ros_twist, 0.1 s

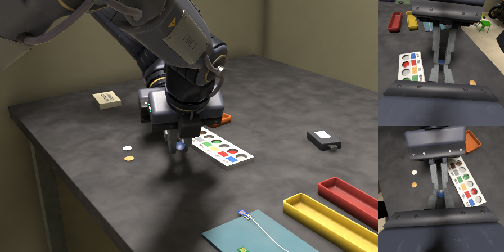R 491 -29 46, 9 55 -83, 99 -16 0, 16. L 494 -11 29, -14 -85 -50, -99 16 0, 10. Camera 237 -725 393, 33 85 -40, 93 -38 -3

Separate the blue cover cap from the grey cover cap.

right_twist: {linear: {x: -0.002, y: -0.012, z: 0.001}, angular: {x: 0.00, y: 0.00, z: 0.00}}
right_gripper: {position: 0.000}
left_twist: {linear: {x: -0.002, y: 0.008, z: -0.009}, angular: {x: 0.00, y: 0.00, z: 0.00}}
left_gripper: {position: 0.000}
